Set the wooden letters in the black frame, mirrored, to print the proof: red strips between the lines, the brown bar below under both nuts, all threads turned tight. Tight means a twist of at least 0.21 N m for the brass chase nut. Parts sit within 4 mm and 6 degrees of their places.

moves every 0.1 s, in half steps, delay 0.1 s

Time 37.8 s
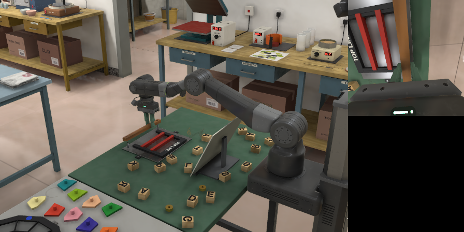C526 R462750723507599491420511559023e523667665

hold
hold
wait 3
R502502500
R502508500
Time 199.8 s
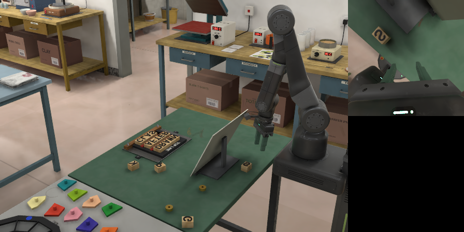C526 R592747659489599497479500598054e600597646

R486500464499536496500
R480500462499538496500
R473498458499544496500
R470498456499546496500
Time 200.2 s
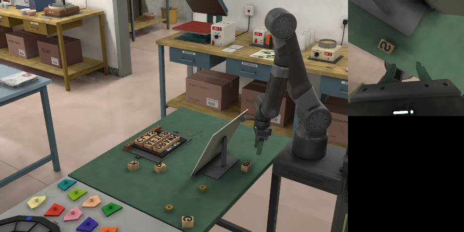C526 R588747651492600500506500600054e598598637

R469500458499548496500
R467502457498550493500
R461506458496558493500
R460510463495556495500
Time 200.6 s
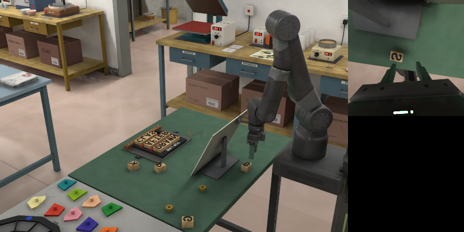C526 R580747642497600501541500591054e598598629

R474516479497536495500
R490520491499516498500
R498516500
R502508500
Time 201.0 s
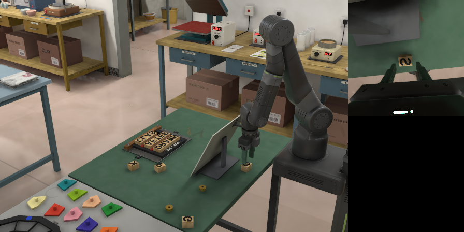C526 R575751637500600500562500579054e592602625

R502502500
hold
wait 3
R499500504
hold
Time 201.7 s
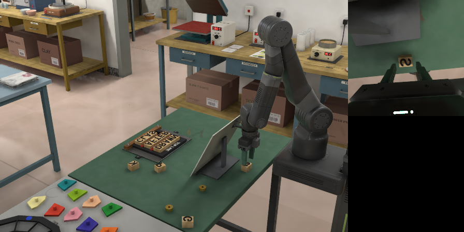C526 R575752637500600500561500579054e590603625

hold
hold
R500510502
R500520502
R500520502
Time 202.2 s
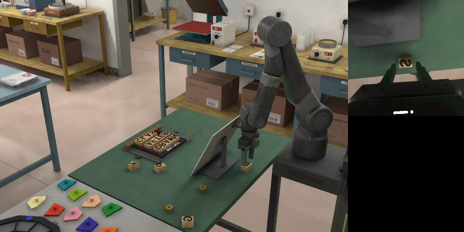C526 R575752638500600500561500579054e589603625

R500516502
R501514502
R502512500
R502508500
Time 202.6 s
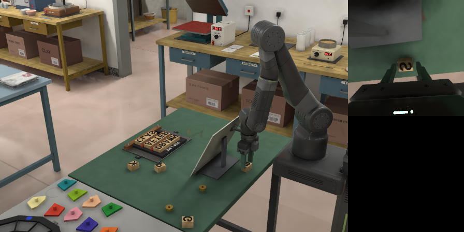C526 R575757638500600500561500579054e583607624

R500504500
R500502500
hold
hold
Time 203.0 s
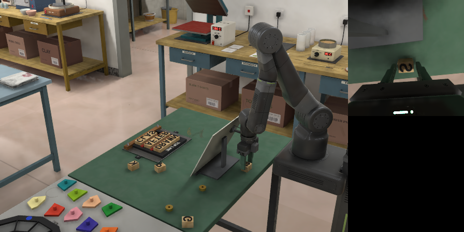C526 R574758638500600500561500579054e582608623

R501500502500502500476
hold
R502498500
hold
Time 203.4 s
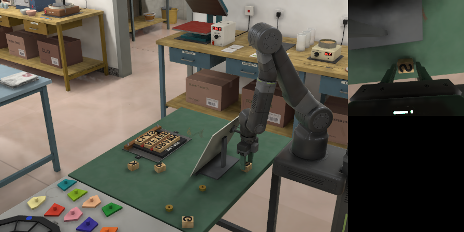C526 R574758638500600500562500578054e581608623

hold
hold
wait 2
R501486502
R503470503
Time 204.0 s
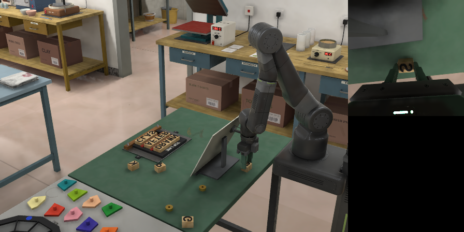C526 R575758638500600500562500578041e582608623

R509446504
R519432507
R547448518
R574476534
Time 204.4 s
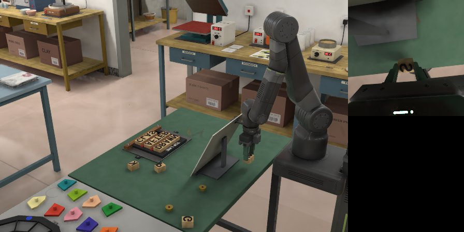C526 R580745640500600500562500578041e600597628

R583494564
R581498590
R568500603500506500500
R552500607502512500500
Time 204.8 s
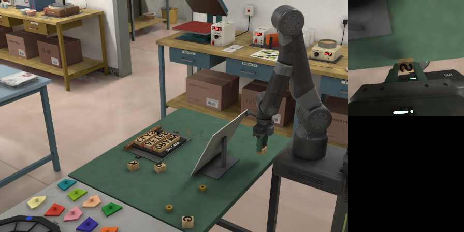C526 R595744654500600499562501578041e604595636

R529500616502520499500
R505500625503528497500
R470500622503534497500
R434500611505536497500
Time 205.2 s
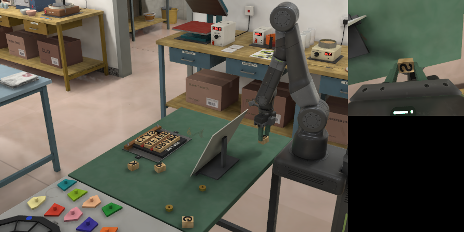C526 R599744679500600500575500566041e606596655

R406500597505536497500
R394500587503536497500
R390500578500536498500
R388498572502536499500
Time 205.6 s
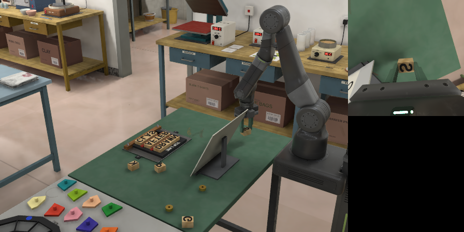C526 R579745699503600501590497544041e599601666

R381498557502536499500
R375498540502536499500
R372498527500538500500
R370498518500536500500
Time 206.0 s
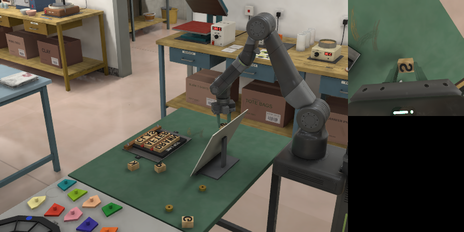C526 R553744711506600501598494517041e587609671

R369500513500536498500
R370500511500536498500
R369498513500536500500
R371498514500536500500
